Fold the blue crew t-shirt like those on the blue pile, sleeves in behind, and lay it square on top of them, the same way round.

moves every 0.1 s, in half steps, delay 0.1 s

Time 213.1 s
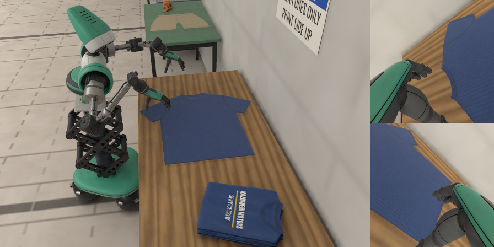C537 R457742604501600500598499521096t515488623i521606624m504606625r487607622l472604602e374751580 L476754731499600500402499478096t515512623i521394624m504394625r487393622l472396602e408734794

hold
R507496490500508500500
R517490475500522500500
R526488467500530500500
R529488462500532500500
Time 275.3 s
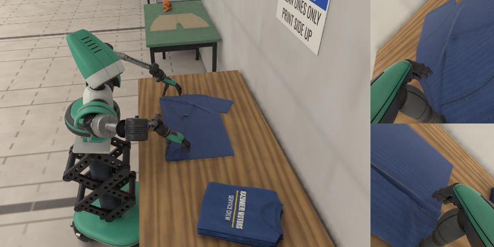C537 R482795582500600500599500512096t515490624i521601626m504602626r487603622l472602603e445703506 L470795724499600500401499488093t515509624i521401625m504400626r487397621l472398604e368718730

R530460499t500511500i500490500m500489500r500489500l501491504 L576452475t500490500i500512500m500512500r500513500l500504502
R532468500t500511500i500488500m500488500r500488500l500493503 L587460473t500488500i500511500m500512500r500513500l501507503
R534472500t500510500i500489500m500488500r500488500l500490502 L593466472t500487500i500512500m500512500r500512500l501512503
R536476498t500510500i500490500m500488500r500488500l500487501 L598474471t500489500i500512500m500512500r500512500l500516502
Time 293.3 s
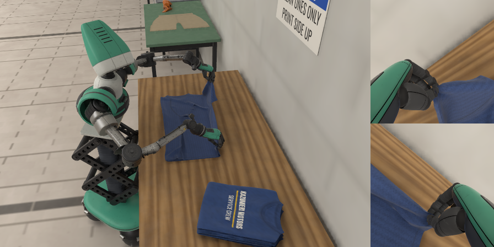C537 R535791580524597502596476512000t514545622i516559626m503555625r487550622l472552609e430759529 L533764707516599502402516488000t520448620i522439627m505454621r488450622l472449609e433742749

R500500500
hold
hold
L499498502
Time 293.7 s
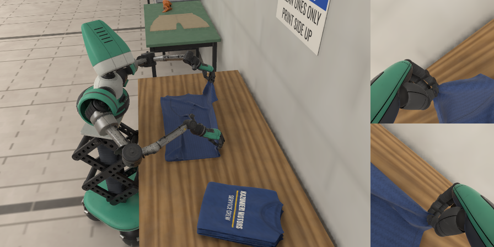C537 R535791581524597502596476512000t514545622i516559626m503555625r487550622l472552609e430759529 L534765707516599502402516488000t520448620i522439627m505454621r488450622l472449609e433742749

hold
hold
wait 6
R502500501
R504500501 B498500500
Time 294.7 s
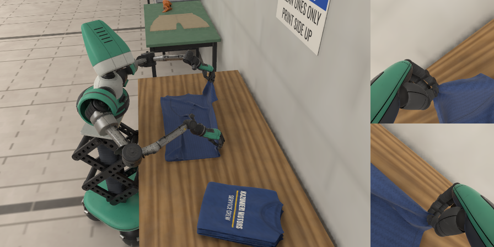C537 R536791581524597502596476512000t514545622i516559626m503555625r487550622l472552609e430759529 L534765707516599502402516488000t520448620i522439627m505454621r488450622l472449609e433742750

R507498500 B496500500
R509498501 B494499500
R513498502 B493498500
R516498501 B491498500
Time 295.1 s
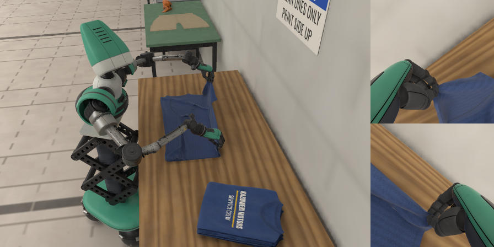C537 R536791581523597502597476512000t514545622i516559626m503555625r487550622l472552609e430759530 L532765707515599502402516488000t520448620i522439627m505454621r488450622l472449609e431742750

R520498502 B489498500
R522500503t506528484 B488497500
R524498504 B487497500
R525498503 B486497500
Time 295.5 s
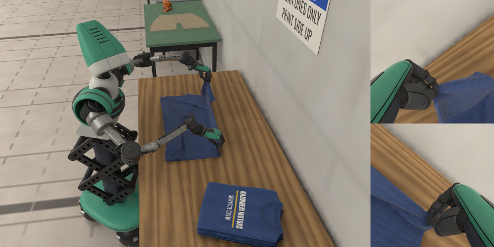C537 R536791581523597502597477512000t514545622i516559626m503555625r487550622l472552609e429759533 L527765707516599502402516488000t520448620i522439627m505454621r488450622l472449609e427742749

R527498504501500498500 B486497500
R529498503 B485496500
R531498504 B484496500
R529498503e522488520 B484496500
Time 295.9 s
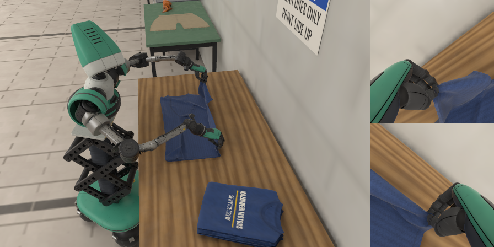C537 R535791581524597503596476511000t514545622i516559626m503555625r487550622l472552609e426758536 L520765706515599502402516488000t520448620i522439627m505454621r488450622l472449609e420742748

R529498503 B484497500
R531498504 B484497500
R531500504 B485497500
R528498505 B486496500
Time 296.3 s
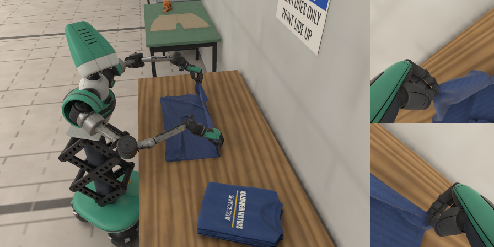C537 R535791581524597503596476512000t514545622i516559626m503555625r487550622l472552609e424756540 L513765705516599502402516488000t520448620i522439627m505454621r488450622l472449609e413742747

R525500503 B486497500
R525498503 B487497500
R522498503 B488497500
R519500504 B489497500
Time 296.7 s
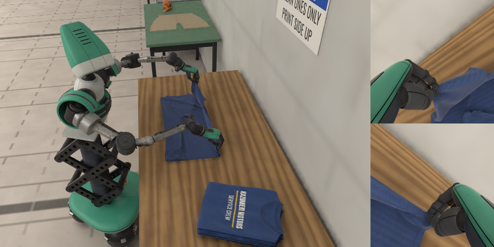C537 R535791581524597503596476511000t514545622i516559626m503555625r487550622l472552609e421754545 L507765704516599502402516488000t520448620i522439627m505454621r488450622l472449609e407742747

R517500500 B491498500
R515498503 B493499500
R512500501 B494499500
R508500503 B496499500
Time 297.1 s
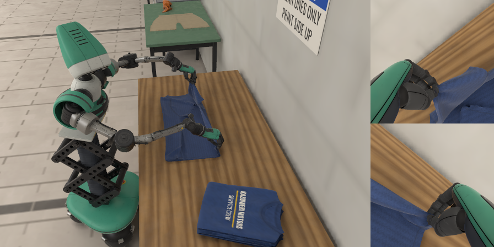C537 R534791581524597503596476511000t514545622i516559626m503555625r487550622l472552609e420752549 L504765704516599502402516488000t520448620i522439627m505454621r488450622l472449609e403742746

hold
hold
hold
R501500498
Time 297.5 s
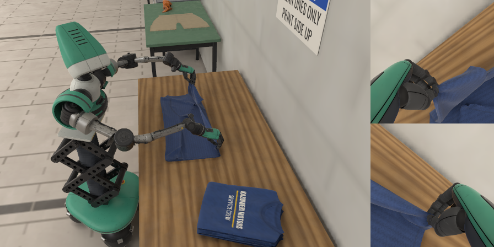C537 R534791581524597503596476511000t514545622i516559626m503555625r487550622l472552609e419752550 L503765704516599502402516488000t520448620i522439627m505454621r488450622l472449609e402742746

hold
hold
hold
hold
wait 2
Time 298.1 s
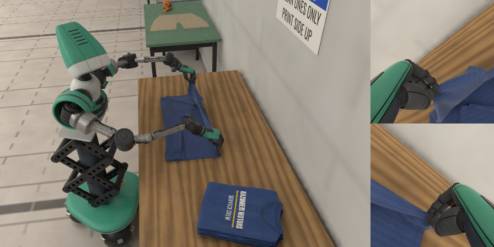C537 R535791581524597503596476511000t514545622i516559626m503555625r487550622l472552609e419752550 L503765704515599502402516488000t520448620i522439627m505454621r488450622l472449609e402742746

R493494500501500496500 L482496497502500487500
R486490500501498491500 L464498492503500475500
R477492498502498490500 L449508489502500480500
R472498498502500490500 L442520489501500488500
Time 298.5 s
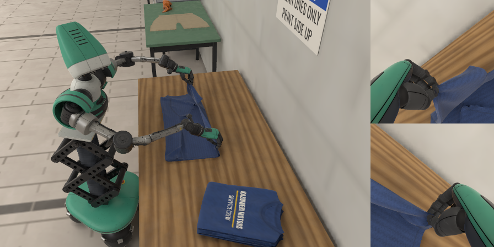C537 R533790581528596503595472512000t514545622i516559626m503555625r487550622l472552609e418753547 L499765703526596504404527488000t520448620i522439627m505454621r488450622l472449609e397740749

R473506496501500491500 L441532491500500493500
R473510496501500491500 L444540493499502494500
R475512497502500490500 L449544494501502496500
R475514497502500490500 L451548493501500496500
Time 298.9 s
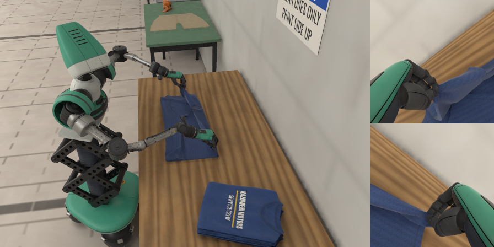C537 R527791580535594504593465512000t514545622i516559626m503555625r487550622l472552609e412758540 L486772701532595504406532489000t520448620i522439627m505454621r488450622l472449609e385732754

R478516497501500491500 L457550495499500494500
R482518497501500491500 L465552495499500494500
R487518498501500491500 L473550496501500496500
R488518499501500491500 L480548498501500496500
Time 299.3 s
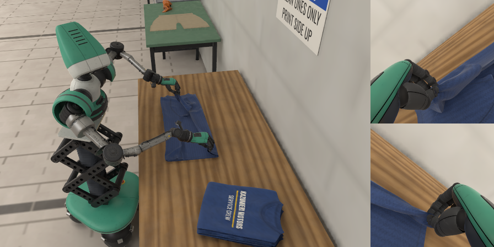C537 R523795579542591505590458511000t514545622i516559626m503555625r487550622l472552609e406763536 L478783700536593504408536489000t520448620i522439627m505454621r488450622l472449609e380727756

R491516499500500493500 L484546499501500496500
R493516500502500494500 L487542498501500496500
R496514499502500494500 L493536500501500496500
R497512498501500496500 L496528499
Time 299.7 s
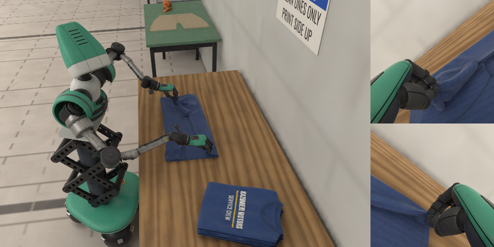C537 R522798579546588506588453511000t514545622i516559626m503555625r487550622l472552609e403767535 L475792700539592505409539489000t520448620i522439627m505454621r488450622l472449609e380728756

R498508499501500496500 L497522501501500498500
R498506499 L500518500
L500510500499500497500
R500500500
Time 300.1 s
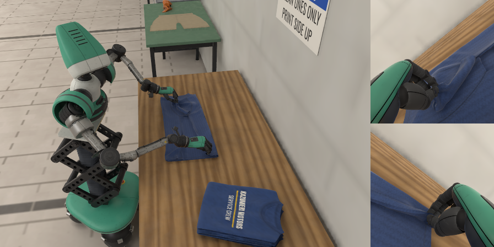C537 R521800579549587506586451511000t514545622i516559626m503555625r487550622l472552609e401769535 L474797700541591505409541489000t520448620i522439627m505454621r488450622l472449609e381731756

hold
hold
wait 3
R496502499499502497500 L493502500499500504500
R491502499 L486504500500500507500
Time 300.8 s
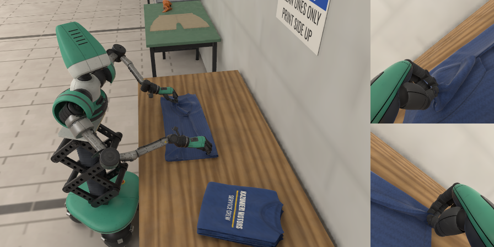C537 R521800579549587506586451511000t514545622i516559626m503555625r487550622l472552609e401769535 L474797700541591505410541489000t520448620i522439627m505454621r488450622l472449609e381731756

R491504499 L483504500500500510500
R492502497501500498500 L483504500500500510500
R491504499 L484504499499500509500
R491504499499500497500 L484504499498500510500
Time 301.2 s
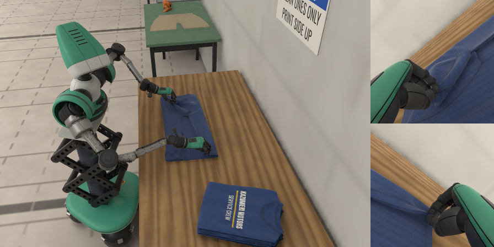C537 R519801579550586506586449510000t514546622i516559626m503555625r487550622l472552609e399770535 L470798700535594505407535489000t520448620i522439627m505454621r488450622l472449609e380729756

R491504499499500497500 L483504500499500512500
R491504499 L483504500500500510500
R491504499501500498500e493502493 L484504499499500509500
R491504499e490502493 L484504499499500509500
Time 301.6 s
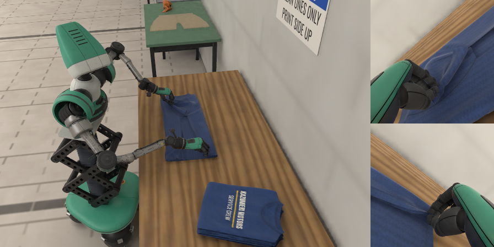C537 R518802579551586506585448510000t514546622i516559626m503555625r487550622l472552609e397772534 L467800700527596504405528488000t520447620i522439627m505454621r488450622l472449609e379727756

R491504499499500497500e491504496 L483504500499500509500
R491502499 L484504501499500509500
R493502500501500498500 L490502500500500507500
hold
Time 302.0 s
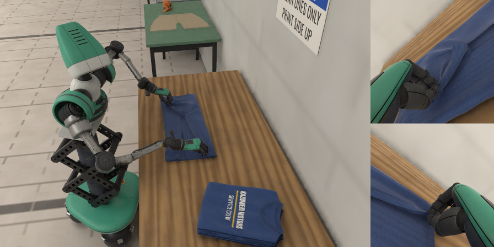C537 R516803578553585506584447510000t514546622i516559626m503555625r487550622l472552609e395772533 L463801700521598503403521488000t520447620i522439627m505454621r488450622l472449609e378725756

hold
L500500500
R500500500
L503490499
L509472501
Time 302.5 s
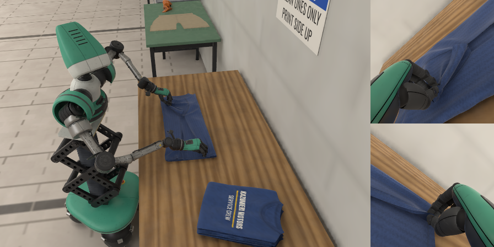C537 R516803578553585506584447510000t514546622i516559626m503555625r487550622l472552609e395773533 L463801700520598503403521488000t520447620i522439627m505454621r488450622l472449609e378725756

L520452502
L532436503
L544426504
L553422505
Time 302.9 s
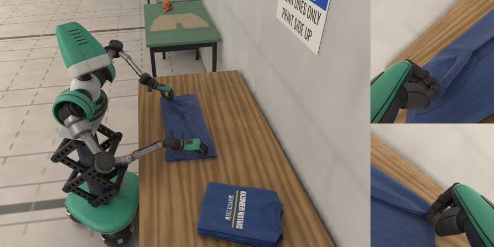C537 R516803578553585506584447510000t514546622i516559626m503555625r487550622l472552609e395773533 L467791700521598503403521488000t520447620i522439627m505454621r488450622l472449609e378724756

L561424506
L568428508498500499500
L574434510
L579442509e559554478
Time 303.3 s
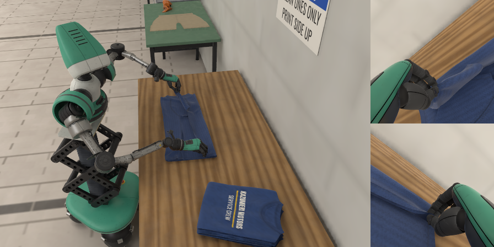C537 R516803578553585506584447510000t514546622i516559626m503555625r487550622l472552609e395773533 L480775701520598502403520488000t520447620i522439627m505454621r488450622l472449609e383730755

L580454507e568550469
L579464509e564542467
L569476509e553532469
L558484508e545522470
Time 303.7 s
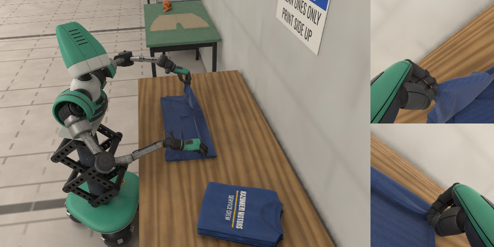C537 R516803578553585506584447510000t514546622i516559626m503555625r487550622l472552609e395773533 L498765703520598502403520488000t520447620i522439627m505454621r488450622l472449609e397740749

L538490505501498498500e528514481
Le513504492
L502500501
hold
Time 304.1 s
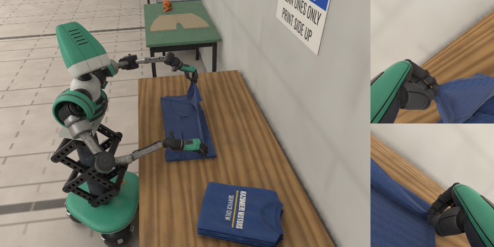C537 R516803578553585506584447510000t514546622i516559626m503555625r487550622l472552609e395773533 L506763704520598502403520488000t520447620i522439627m505454621r488450622l472449609e404744745

hold
hold
hold
hold
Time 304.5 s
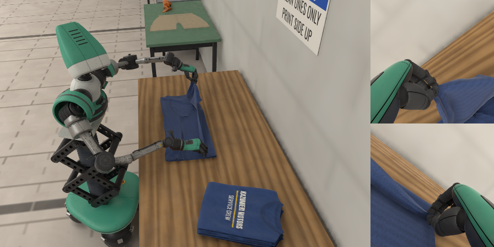C537 R516803578553585506584447510000t514546622i516559626m503555625r487550622l472552609e395773533 L506763704521598503403521488000t520447620i522439627m505454621r488450622l472449609e403744745

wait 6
L526500508
L553500515
L569502513
L571508513499500502500
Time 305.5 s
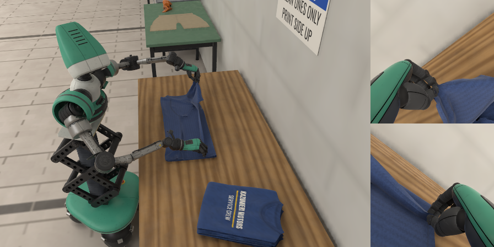C537 R516803578553585506584447510000t514546622i516559626m503555625r487550622l472552609e395773533 L512763706520598502403521488000t520447620i522439627m505454621r488451622l472449609e407745742

L567512512499500504500
L558514511
L545516509500500500500
L528518505500500500500
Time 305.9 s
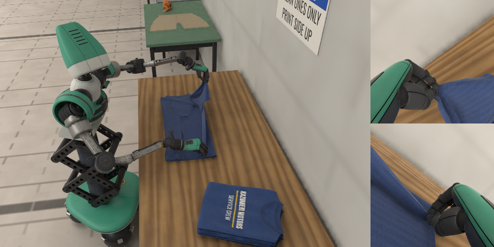C537 R516803578553585506584447510000t514546622i516559626m503555625r487550622l472552609e395773533 L526765708518598502402518488000t520447620i522439627m505454621r488451622l472449609e417746733

L504516501
L482512497
L459508496501500496500
L441506493501500496500
